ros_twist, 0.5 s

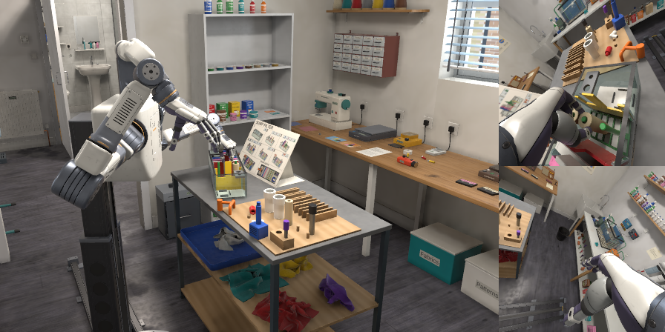R 320 -421 526, 0 0 -100, 100 0 0, 96, tips 15 -12 123, 21 106 124, 4 106 125, -13 107 122, -28 104 102. L 354 601 142, 0 -1 -100, -82 58 -1, 15, tips 15 -26 124, 15 -68 125, 7 -44 63, -10 -42 56, -22 -42 51. Base. Camera 468 -1582 869, 0 95 -33, 100 0 -1

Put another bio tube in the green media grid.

right_twist: {linear: {x: 0.000, y: 0.000, z: 0.000}, angular: {x: 0.00, y: 0.00, z: 0.00}}
right_gripper: {position: 0.096}
right_thumb: {thumb_x: 0.000, thumb_y: 0.000, thumb_z: 0.000}
right_index: {index_x: 0.000, index_y: 0.000, index_z: 0.000}
right_middle: {middle_x: 0.000, middle_y: 0.000, middle_z: 0.000}
right_ring: {ring_x: 0.000, ring_y: 0.000, ring_z: 0.000}
right_little: {little_x: 0.000, little_y: 0.000, little_z: 0.000}
left_twist: {linear: {x: 0.001, y: 0.000, z: -0.021}, angular: {x: 0.01, y: 0.00, z: 0.00}}
left_gripper: {position: 0.000}
left_thumb: {thumb_x: 0.000, thumb_y: 0.000, thumb_z: 0.000}
left_index: {index_x: 0.000, index_y: 0.000, index_z: 0.000}
left_middle: {middle_x: 0.000, middle_y: 0.000, middle_z: 0.000}
left_ring: {ring_x: 0.000, ring_y: 0.000, ring_z: 0.000}
left_little: {little_x: 0.000, little_y: 0.000, little_z: 0.000}
cmd_vel: {linear: {x: 0.000, y: 0.000}, angular: {z: 0.000}}
